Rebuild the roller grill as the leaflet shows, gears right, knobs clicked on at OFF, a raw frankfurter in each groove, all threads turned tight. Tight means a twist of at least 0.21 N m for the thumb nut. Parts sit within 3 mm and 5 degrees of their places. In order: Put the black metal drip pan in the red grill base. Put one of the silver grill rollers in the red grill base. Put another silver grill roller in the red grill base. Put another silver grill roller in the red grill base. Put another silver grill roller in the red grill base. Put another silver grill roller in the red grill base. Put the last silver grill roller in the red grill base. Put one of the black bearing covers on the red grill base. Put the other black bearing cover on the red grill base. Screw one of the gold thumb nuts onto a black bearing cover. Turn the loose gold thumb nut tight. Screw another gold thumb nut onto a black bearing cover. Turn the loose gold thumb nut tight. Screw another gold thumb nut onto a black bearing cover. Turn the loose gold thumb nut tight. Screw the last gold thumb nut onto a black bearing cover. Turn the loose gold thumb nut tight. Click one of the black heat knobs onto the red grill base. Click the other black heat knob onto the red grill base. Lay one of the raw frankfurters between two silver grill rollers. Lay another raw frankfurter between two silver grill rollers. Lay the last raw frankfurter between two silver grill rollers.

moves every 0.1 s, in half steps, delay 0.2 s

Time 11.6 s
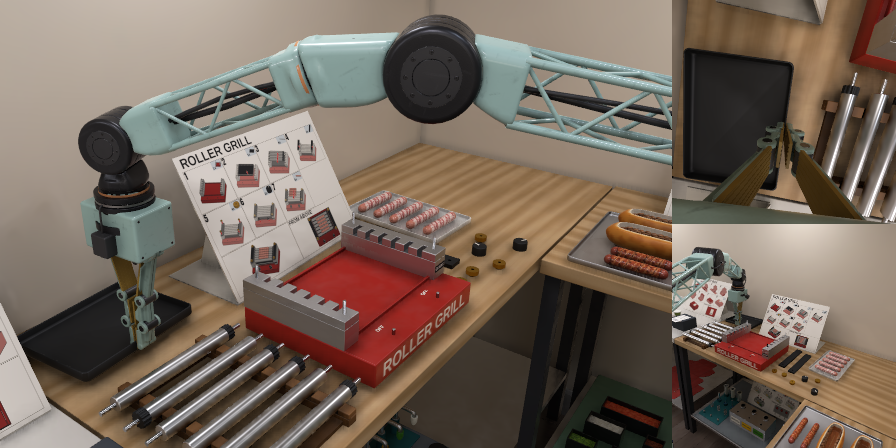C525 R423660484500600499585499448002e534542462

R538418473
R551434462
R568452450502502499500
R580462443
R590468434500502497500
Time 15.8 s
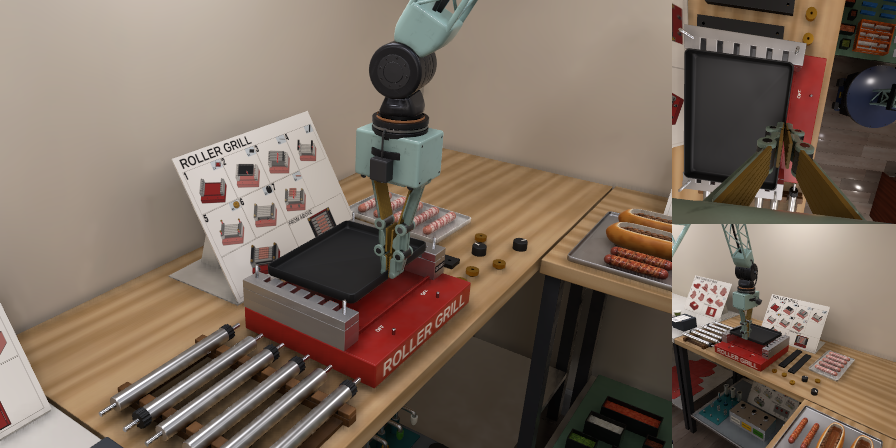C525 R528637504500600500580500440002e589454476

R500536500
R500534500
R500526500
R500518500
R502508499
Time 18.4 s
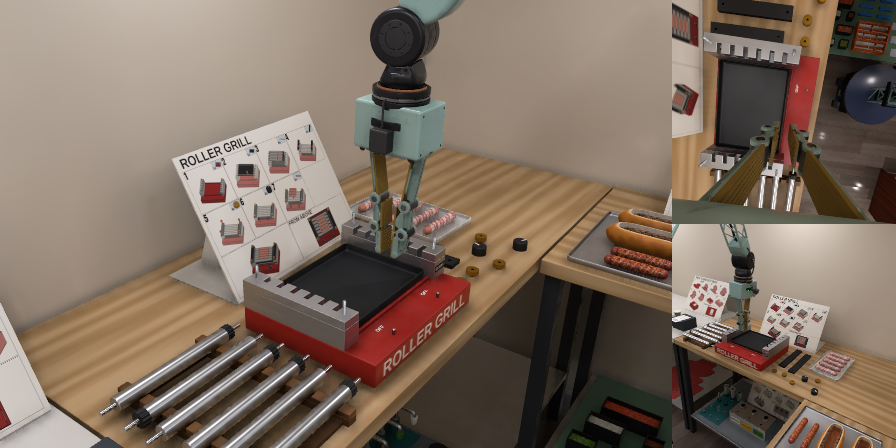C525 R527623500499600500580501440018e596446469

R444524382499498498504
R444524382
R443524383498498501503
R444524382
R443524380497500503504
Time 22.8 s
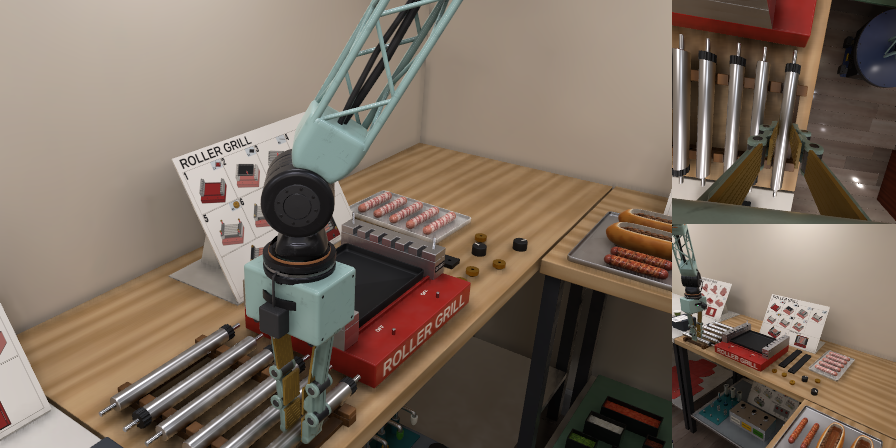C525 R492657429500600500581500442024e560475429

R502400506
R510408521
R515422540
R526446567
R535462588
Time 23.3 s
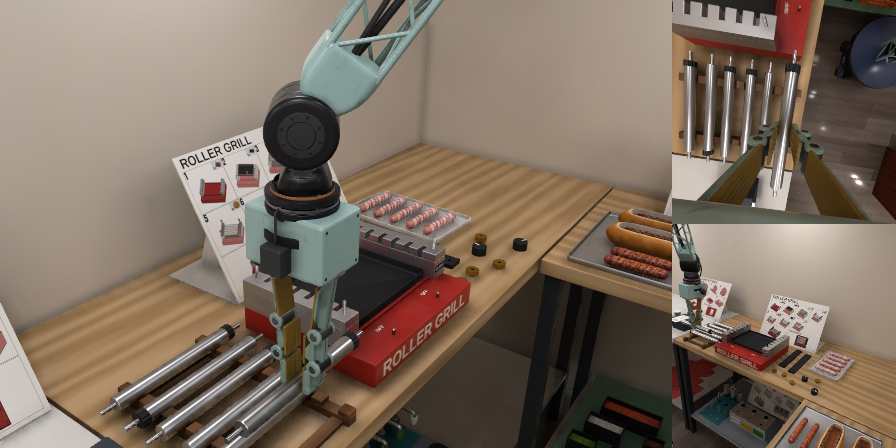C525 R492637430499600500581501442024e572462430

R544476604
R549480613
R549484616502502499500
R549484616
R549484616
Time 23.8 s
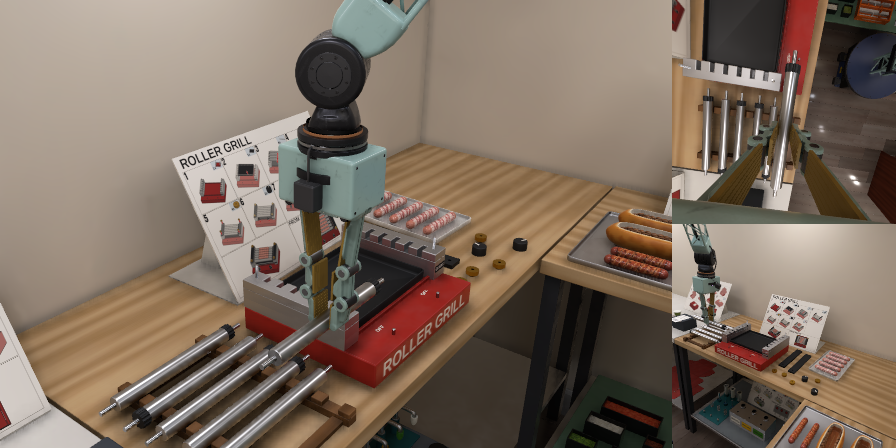C525 R502625453499600499581500442024e582453444

R550484618
R549486616
R548486614503502497500
R545490606
R542502596
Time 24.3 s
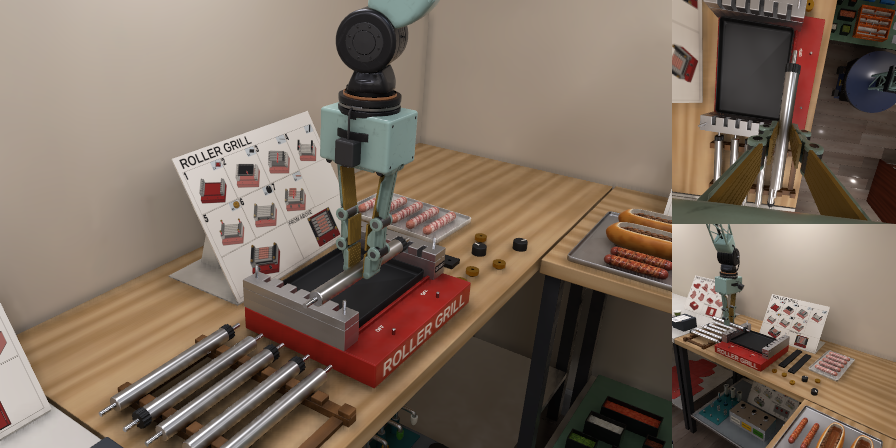C525 R515621483499600498581500441024e591448461

R531524573
R520542551
R509554526
R505556509
R501546502
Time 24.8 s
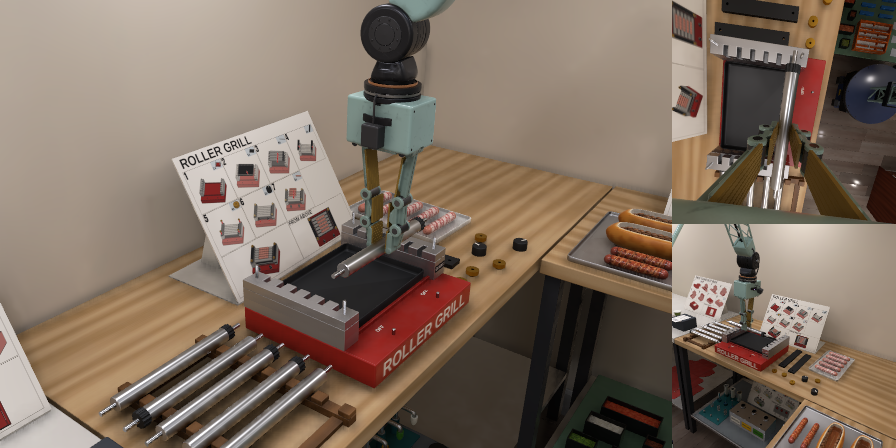C525 R524623504499600498580499440024e594450475

R500530500503500500500
hold
R499502498
hold
hold
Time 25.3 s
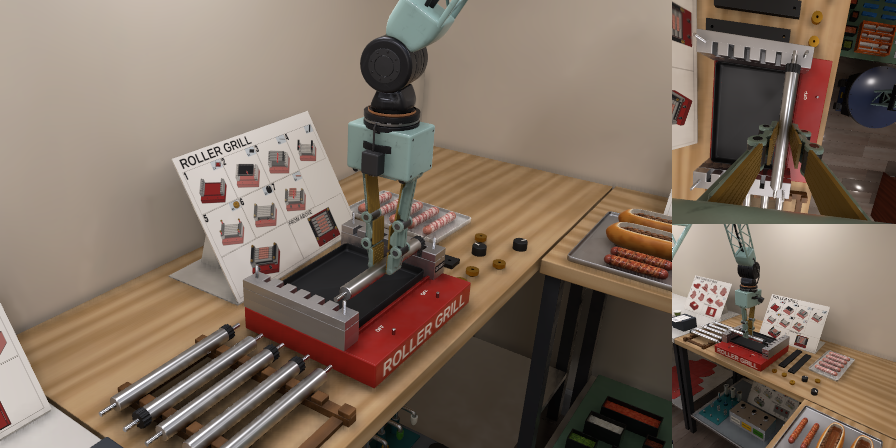C525 R525634507500600500580500440024e589455477

hold
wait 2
R500504500
R499510498
R499516498
R499520498
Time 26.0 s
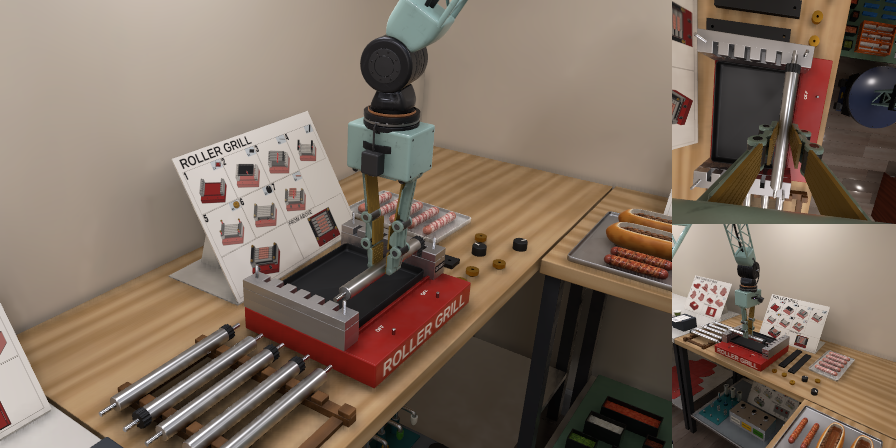C525 R525634507500600500580500440024e589455477

R500524500
R500524500
R500518500
R500512500
hold
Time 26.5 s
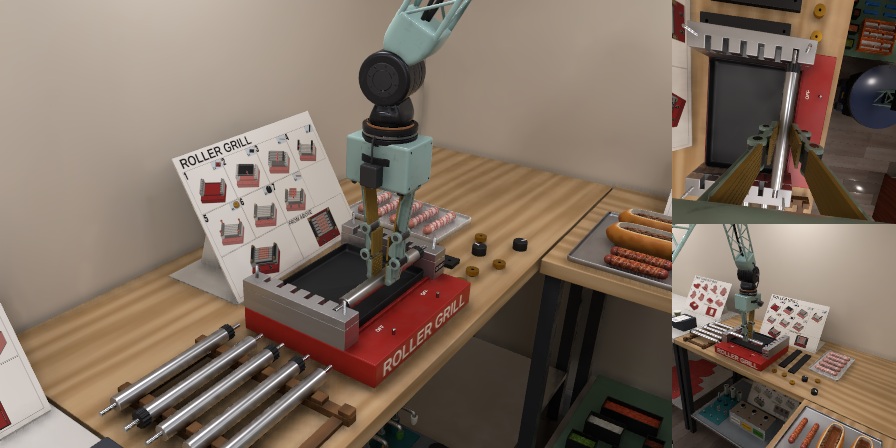C525 R525640506500600500580500440024e586458478

hold
hold
hold
R500500500500500500510
R500500500500500500507
hold
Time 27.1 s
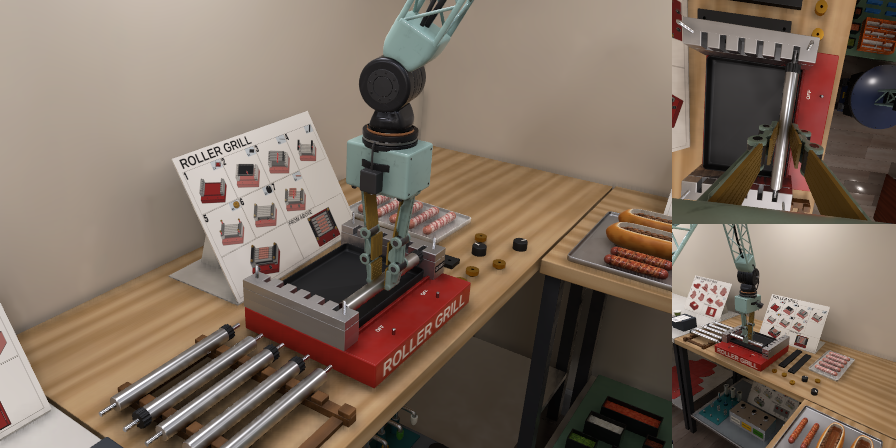C525 R525642506500600500580500440024e585459479

hold
hold
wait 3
R500488500
R500472500
R499448496
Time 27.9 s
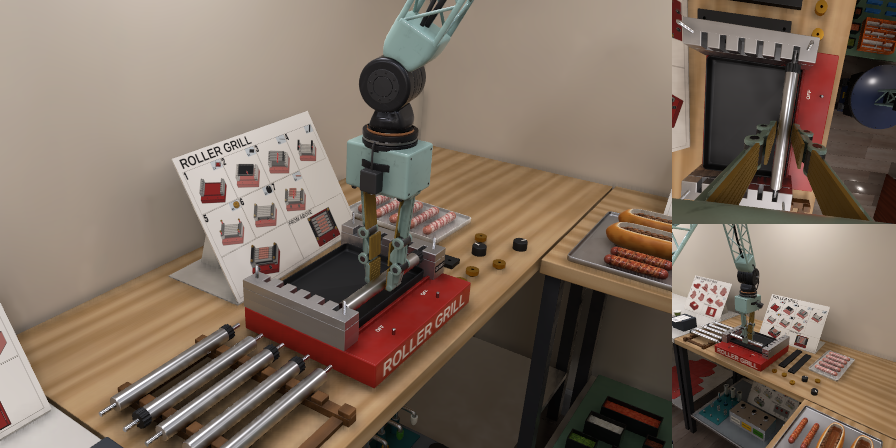C525 R525642506500600500580500440031e585459479

R495432491
R484432475
R470442452
R452470425
R441490403
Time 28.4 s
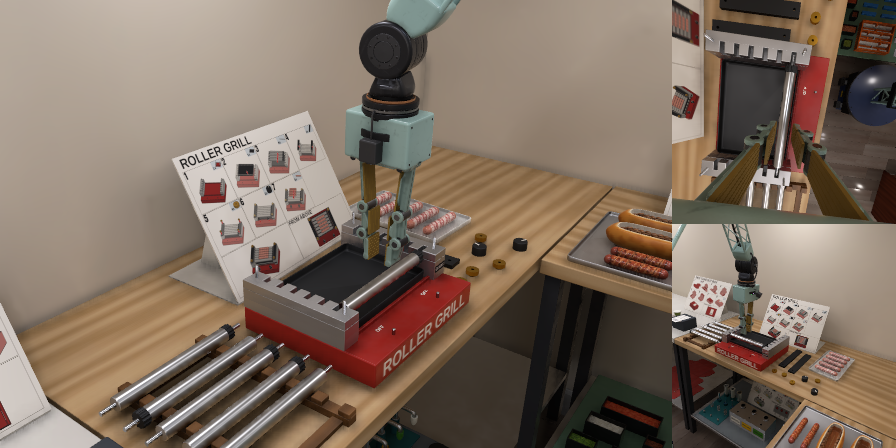C525 R524629504499600500580501440031e591452474

R431508391
R430512387
R430512387498498501500
R428512385498498501503
R427512383
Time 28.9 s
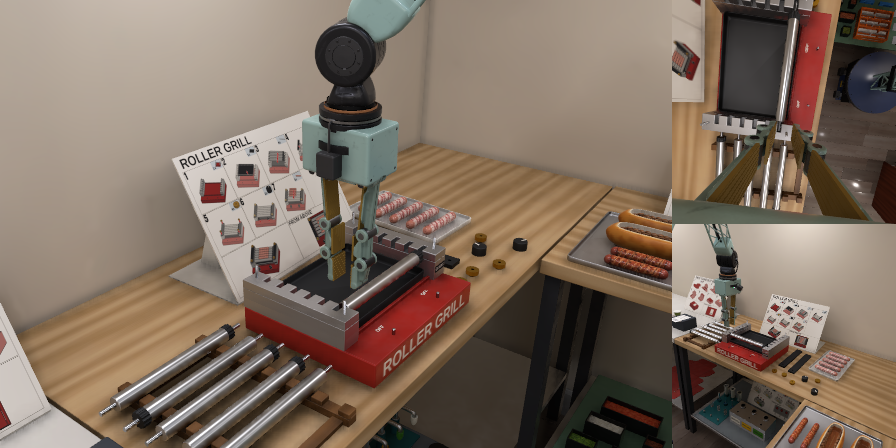C525 R507626477501600501580500440031e584453459

R428512385
R432516390
R435522395
R449536415
R462552437495498504500
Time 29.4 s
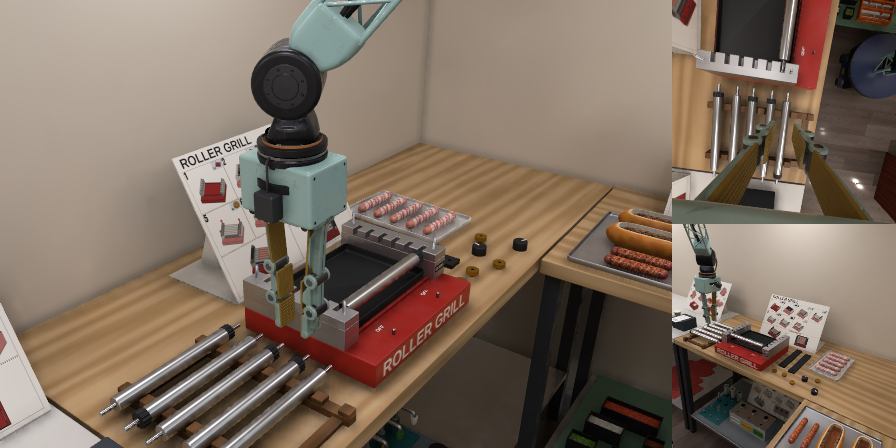C525 R490628451502600502580500441034e573461441

R480564467
R491566487
R497552500
R500534503
R501516502
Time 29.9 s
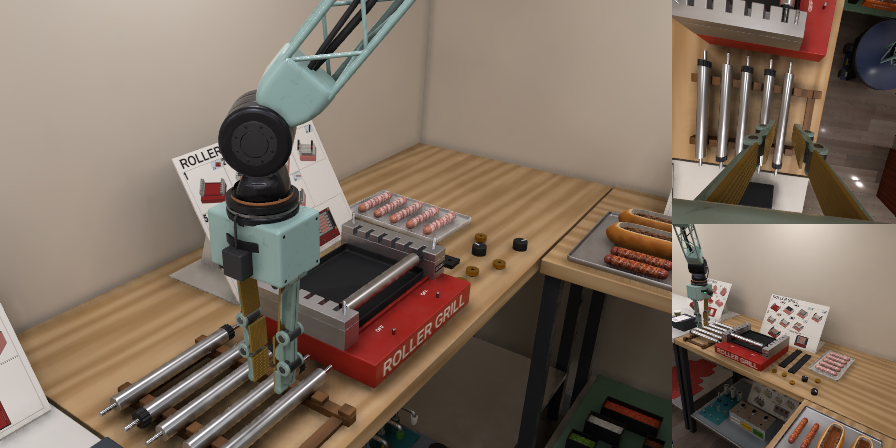C525 R481643436501600501581499441034e563472433

hold
hold
hold
hold
hold
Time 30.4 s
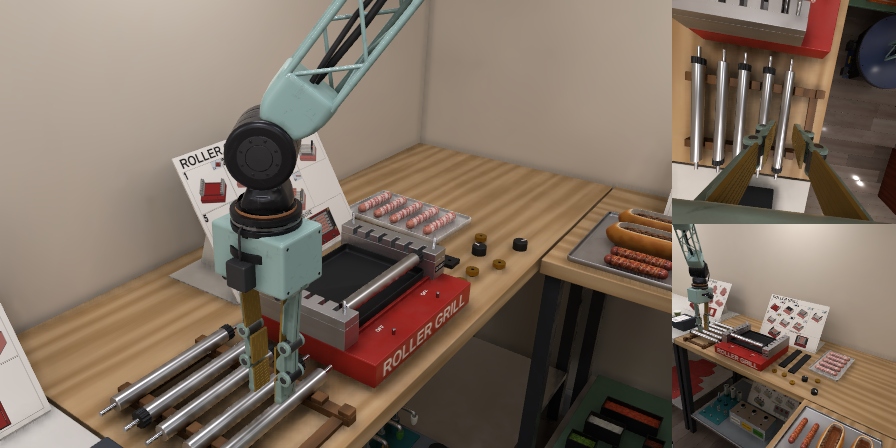C525 R481646437500600500581500441034e561474434

hold
R498508501
R498518501
R497532503
R498540501
R498544501
R500538500
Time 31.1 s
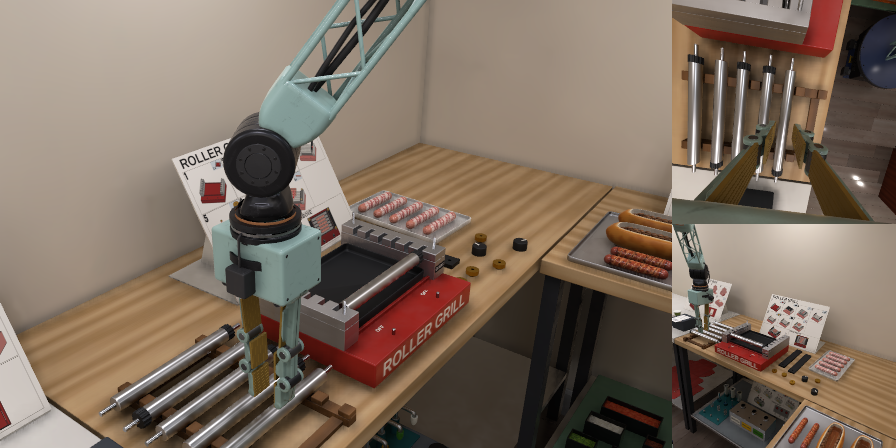C525 R481649437500600500581500441034e560477434

R500528500
R500520500
hold
hold
hold
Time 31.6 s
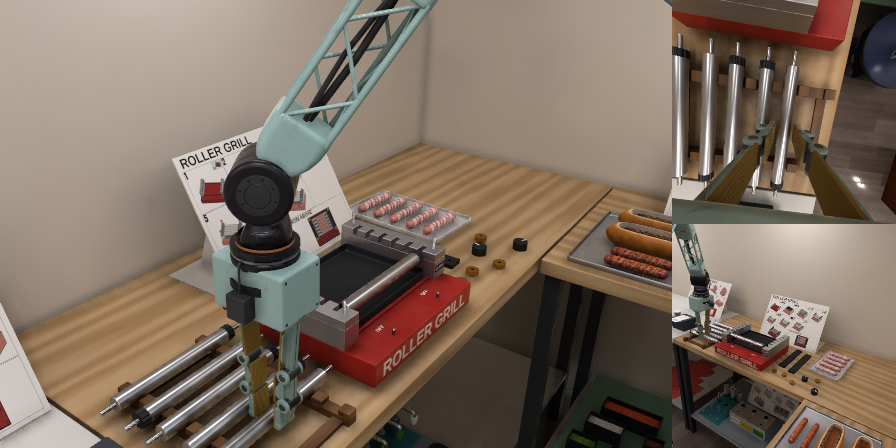C525 R481658437500600500581499441034e555482435

R500500500500500500466
hold
hold
hold
hold
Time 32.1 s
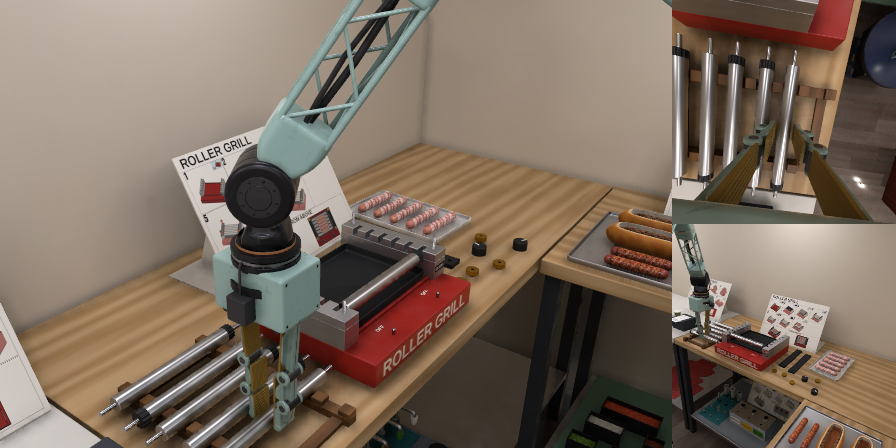C525 R481658437500600500581500441029e555482435

hold
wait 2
R500488500
R500474500
R500448500
R500428500
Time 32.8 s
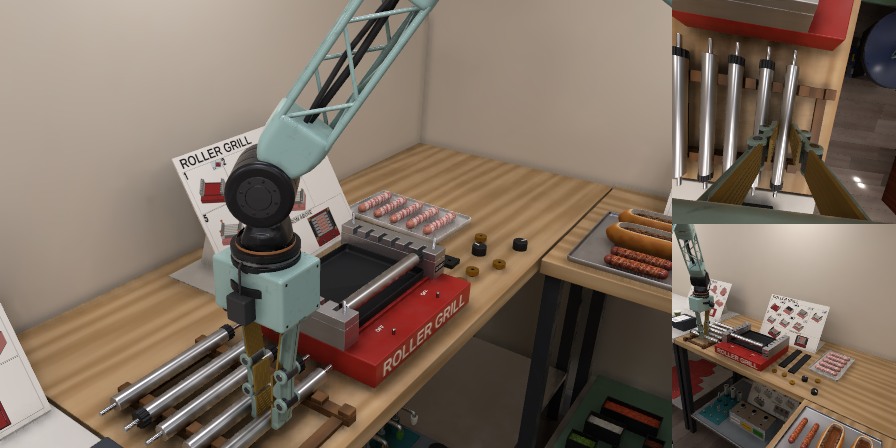C525 R481658437500600500581500441024e556482435

R500406500
R500396500
R501396504502494499500
R503404510503488500500
R509424523503472503500
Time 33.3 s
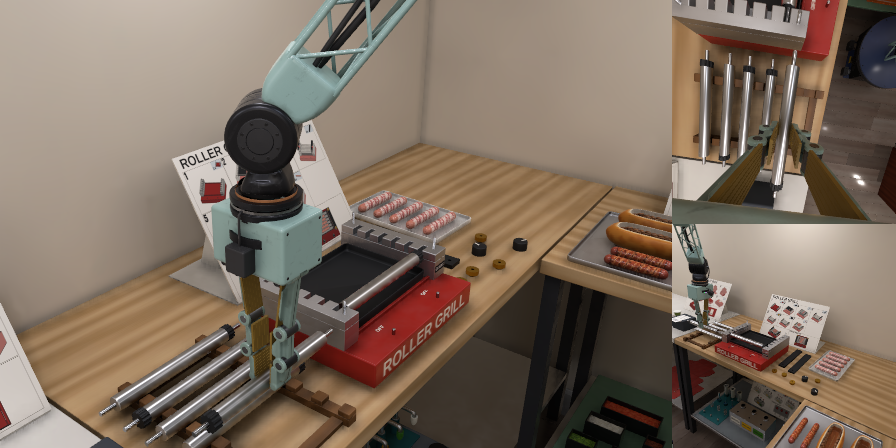C525 R481638437499600500581501441024e565470434

R517446538502456506500
R522472550503444510500
R525486555505438512500
R524496553505438512500
R522496547502444509500
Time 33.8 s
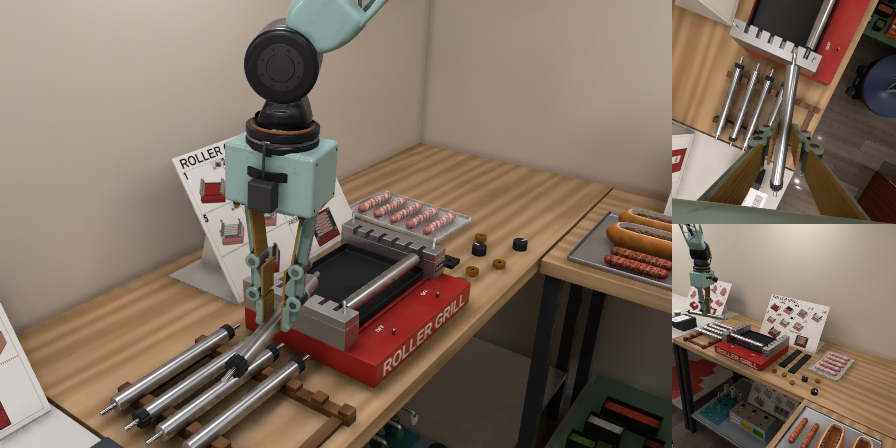C525 R484621444494600501595506468024e577457437

R519496544499450508500
R518498543499452508500
R519498541498452510500
R518496540496454508500
R520498538497456508500
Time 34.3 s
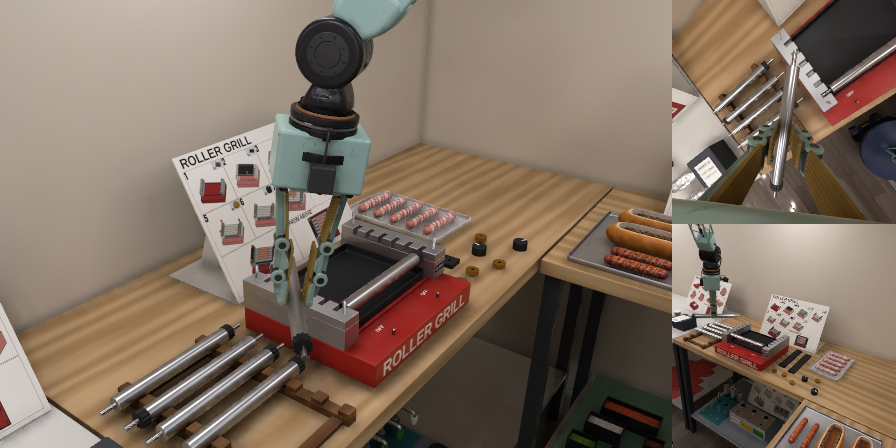C525 R490620457484599497597516519024e584451447

R517498538495456507500
R518500540495456507500
R518498540495454507500
R517500538495454507500
R519498541492452506500
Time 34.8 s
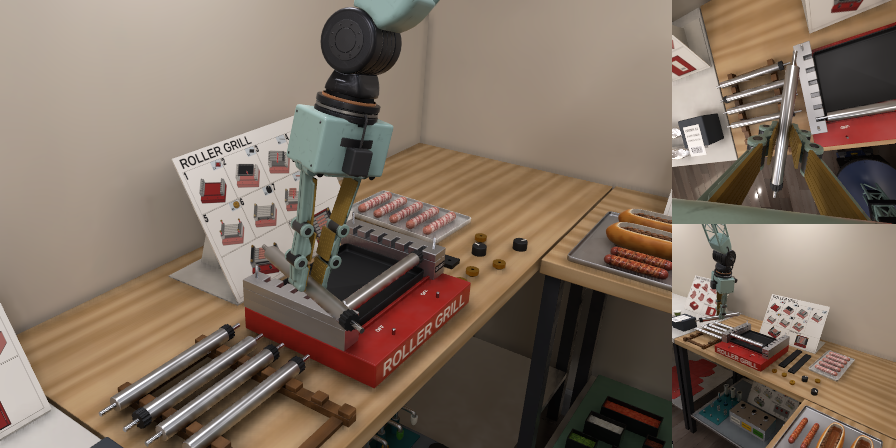C525 R495620467480597486580524555024e588450458

R522498547490446506500
R523498551488440505500
R528498558485432505500
R530500566485422505500
R534498574481416503500
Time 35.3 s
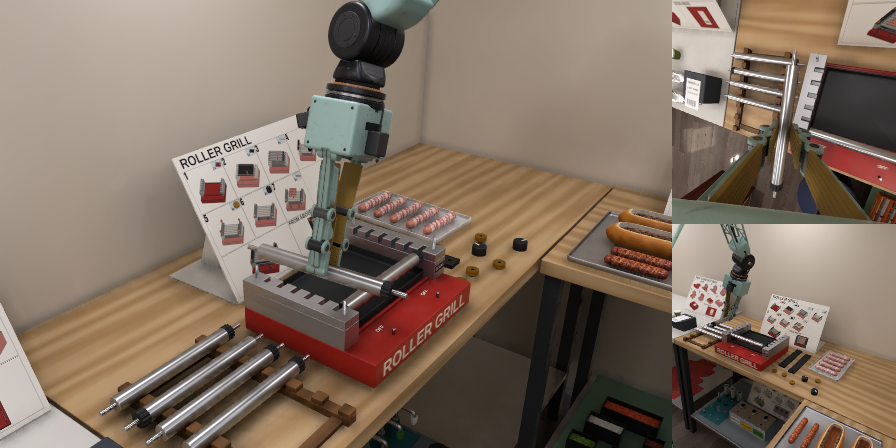C525 R499620477483595473550532581024e588454472

R535500575482414500500
R535502575483414496500
R537502574484414493500
R536506570487416490500
R533512566490422488500
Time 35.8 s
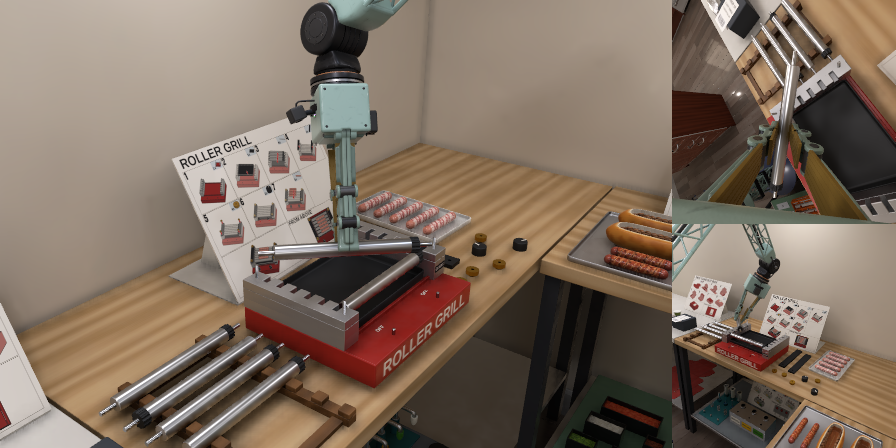C525 R509619496510588454478547585024e580470490

R527526553492436488500
R520544538495452488500
R512558524499470493500
R505562512502486496500
R503552503
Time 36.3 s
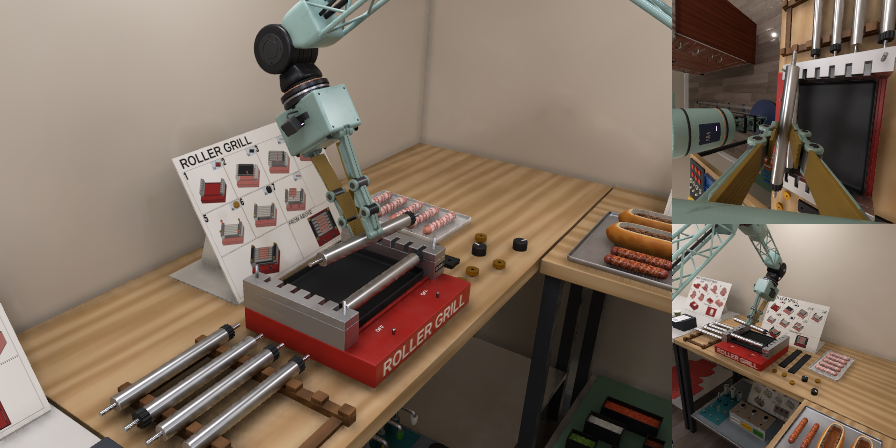C525 R516622511541582460439557555024e567491497

R499536498
R499518498
hold
hold
hold
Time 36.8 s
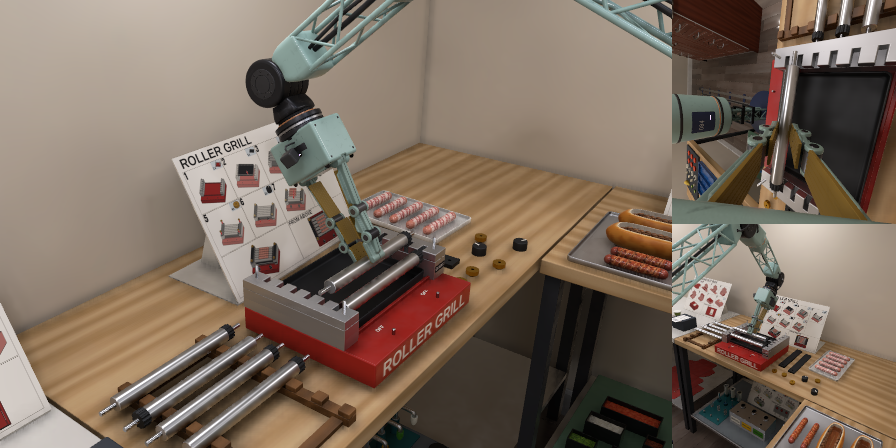C525 R517635513547581464436559549024e563499498

R500500500500498500500
hold
hold
hold
R500502500
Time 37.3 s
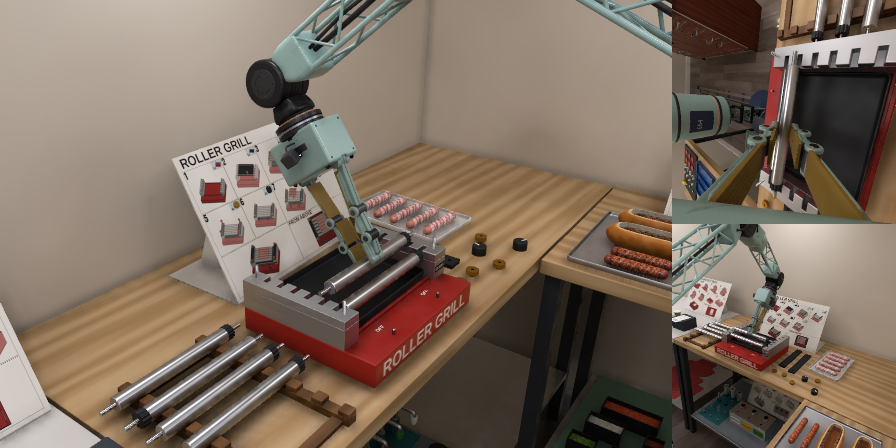C525 R517635513547581465435559549024e563499497

R501508502
R501516502
R500520500
R500522500
R500522500
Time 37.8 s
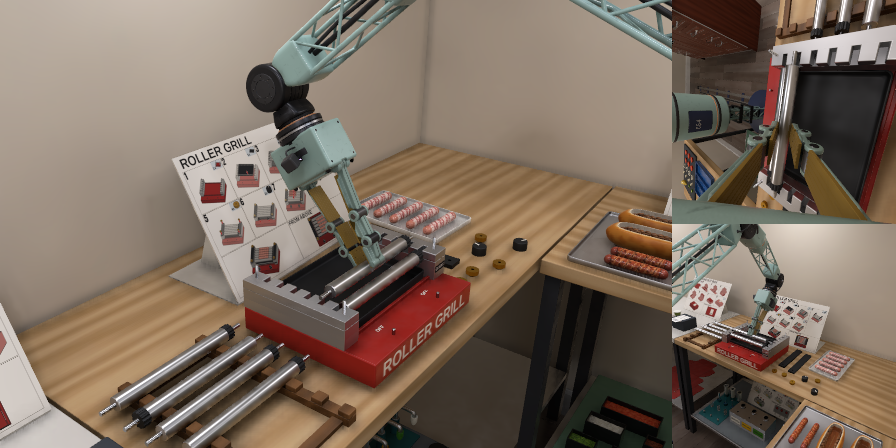C525 R517637513547581465435559549024e562500498

R500518500
R500512500
hold
hold
hold
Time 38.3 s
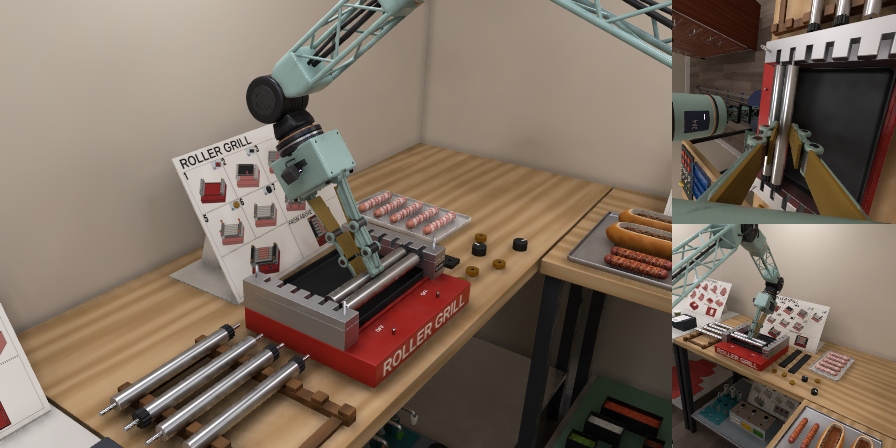C525 R517642513547581465435559548024e561503498

R500500500500500500510
R500500500500500500507
hold
hold
hold
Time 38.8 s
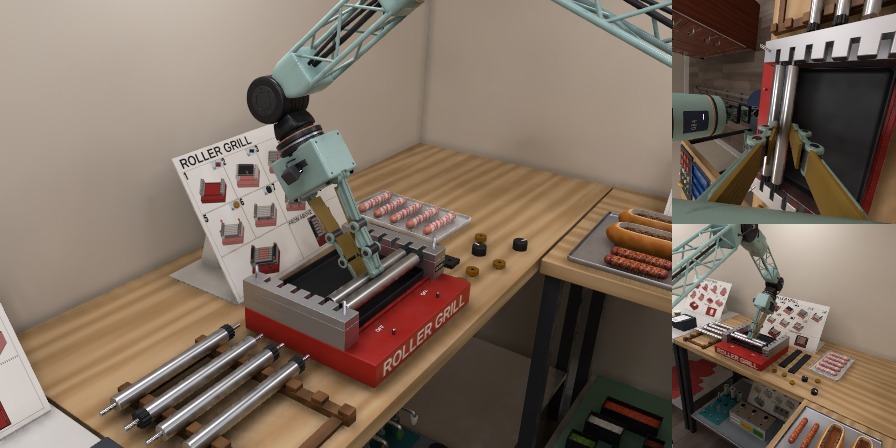C525 R517642513547581465435558549030e561503498

hold
hold
R494492502
R488480508
R477462517
R468446524
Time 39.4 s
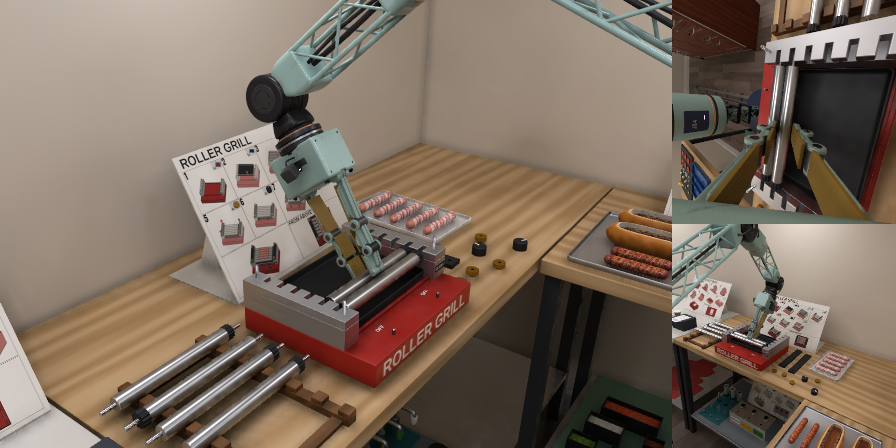C525 R516641513547581465435559549031e561503498

R459430529
R452424527500500500500
R450432509503500503500
R452450481505500506500
R453474445509498511500
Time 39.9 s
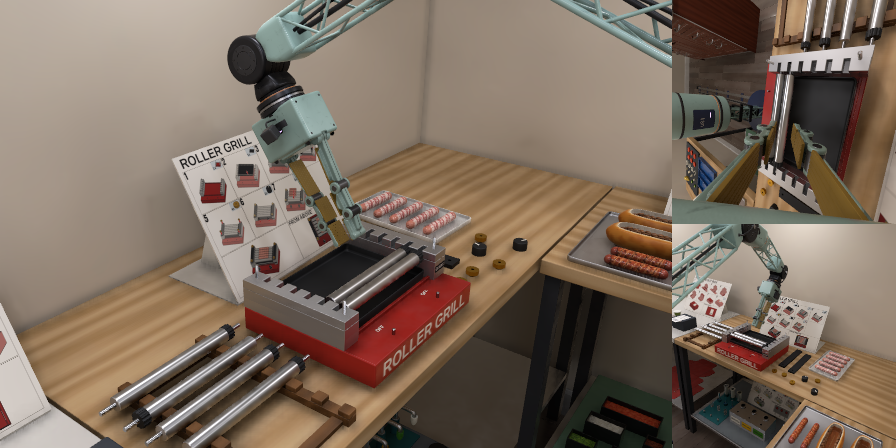C525 R508627519546582465435558549031e561503499

R454494418511498517500
R453506395514500520500
R455512386517500523500
R456514383515500524500
R456514383516500525503
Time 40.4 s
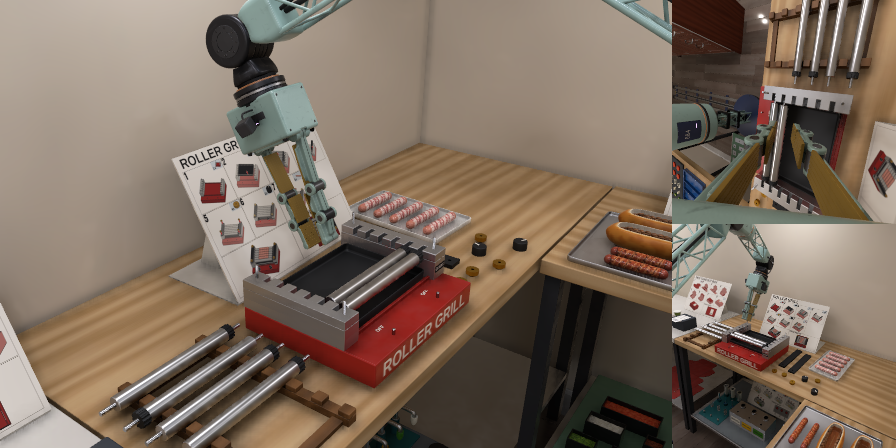C525 R494621501536589474428545554031e560493486

R457514384516500525503
R456514380516500525503
R454514381515500524500
R454516384514500525500
R458522392512500524500
